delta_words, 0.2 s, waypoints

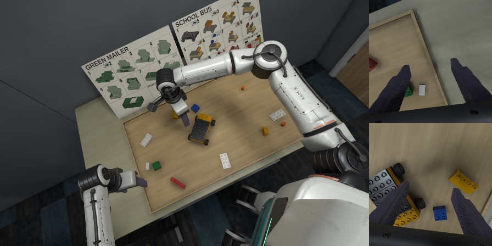R -139 716 350, 0 100 0, -53 0 85, 78. L -324 718 61, 0 100 0, -98 0 -22, 73. Base. Camera 811, -16 90 40, 98 17 0

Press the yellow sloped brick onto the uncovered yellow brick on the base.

R left 28 down 11 away 38 tipaway 1 cw 17 L right 0 tipaway 0 B500500500
